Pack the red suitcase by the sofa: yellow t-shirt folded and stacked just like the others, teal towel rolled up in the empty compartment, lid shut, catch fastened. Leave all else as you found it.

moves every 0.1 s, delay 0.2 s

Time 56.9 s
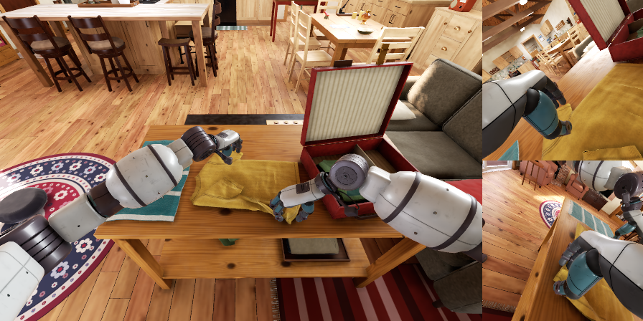C545 R546653344500600500402500521042t521527653i530589655m506589655e654596265 L496645411511597522457525413038t522470653i530412654m506410654e393608299 E500545

R502497503501518500500 L494494517498500501500
R502497503501518500500 L494496516497500501500
R503497503501518500500 L494496516497500502500
R503498504500519500500 L494497516497500502500
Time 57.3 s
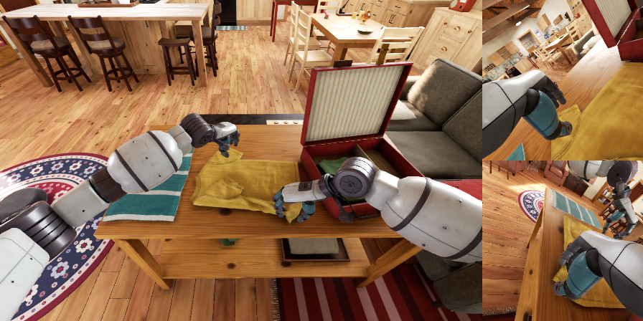C545 R547652345500600500410500544042t521526653i530589655m506589655e657596262 L494643418510598518456521413045t521475653i530409655m506409654e395604304 E500545

R503499503500518500500 L495498515498500502500
R502499504500518500500 L495498515498500501500
R502499503501518500500 L495498514497500501500
R502500503501518500500 L495498514497499501500
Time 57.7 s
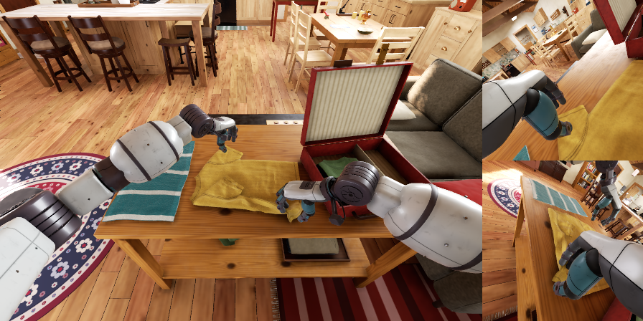C545 R548651346500600500423500563042t521526653i530589655m506589655e657597259 L491642423507599515456517412045t521475653i530409655m506409654e397601307 E500545

R502500502501518500500e497508495 L496499514497500502500e507490511
R502501502500518500500 L496501514498500502500e507490511
R502501502500518500500 L495499514498500502500
R501502502501518500500 L496501512497500501500
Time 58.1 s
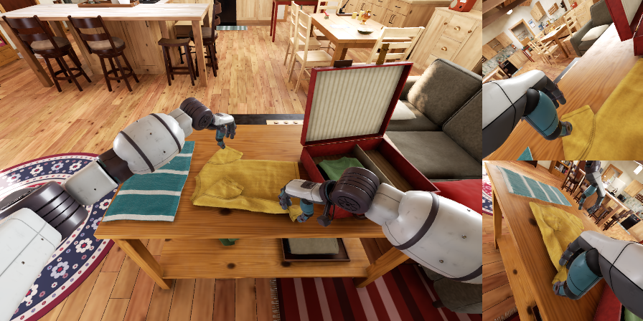C545 R549651348500600500444500583042t521526653i530589655m506589655e655600256 L489641429505599510455512411045t521475653i530409655m506409654e401596312 E500545

R502502502501519500500 L496500512497500501500
R502503502501519500500 L496502512497500501500
R502502502501518499500 L496502512498500502500
R501503502500516499500 L497501510498500502500
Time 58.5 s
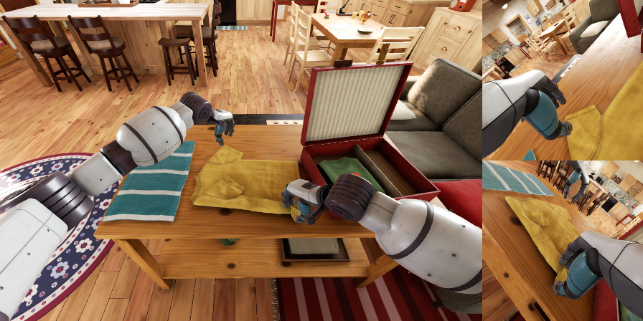C545 R550651349499600501467499594042t521526653i530589655m506589655e652607254 L487642434504600506455507411045t521475653i530409655m506409654e404594316 E500545

R501503502500513499500 L497502508
R501503501500510499500 L498502506498499501500
R500502500501507499500 L499502504
hold
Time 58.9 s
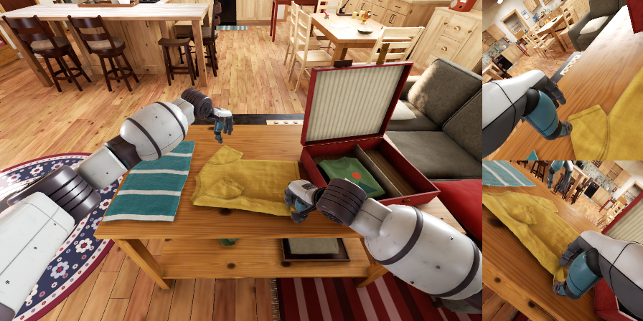C545 R550652349500600501484499599042t521526653i530589655m506589655e648612254 L486643437502600504455505411045t521475653i530409655m506409654e407592318 E500545

R500500500500501500500
hold
hold
hold
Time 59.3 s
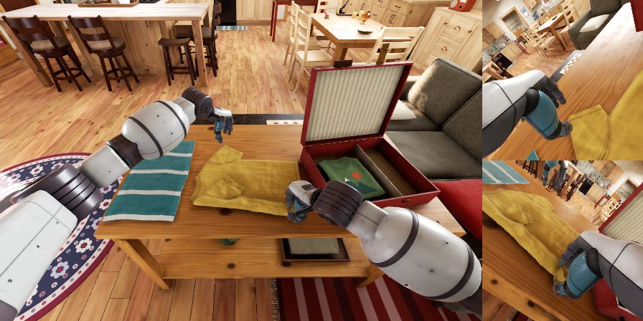C545 R550653349500600502489498599042t521526653i530589655m506589655e646614254 L486643438501600503456503410045t521475653i530409655m506409654e408592319 E500545

R502501501500502500500
R503501502500504500500
R505503503500508500500
R506504504500510500500
R507506504500512500500e493508500
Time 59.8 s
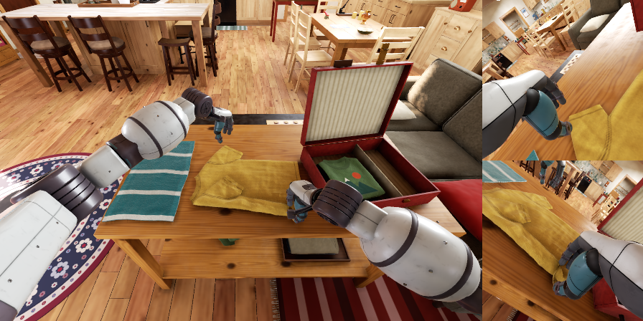C545 R551653350500600502493498600042t521526653i530589655m506589655e646615254 L486643438501600503456503410045t521475653i530409655m506409654e408592319 E500545

R506508503500513500500e491509500
R504510502500512499500
R502511502500510499500
R502511501500506499500
